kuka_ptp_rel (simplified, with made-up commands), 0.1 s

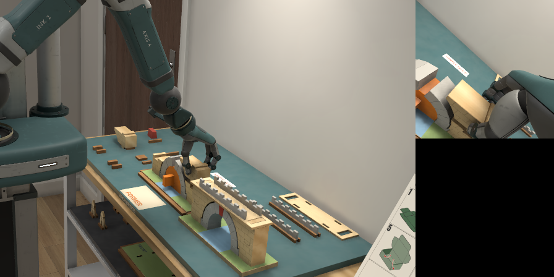R joints -90 38 118 -13 2, 40 533 126, -2 0 -100, 2 100 0, 35, tips 15 21 124, 21 70 125, 4 71 125. Torso joints 731. Base. Camera 1246 -199 732, -80 50 -35, 51 86 7

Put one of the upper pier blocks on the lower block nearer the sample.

PTP_REL {A1 0.00, A2 0.40, A3 -0.10, A4 -0.30, A5 0.00}
GRIP(20.6)
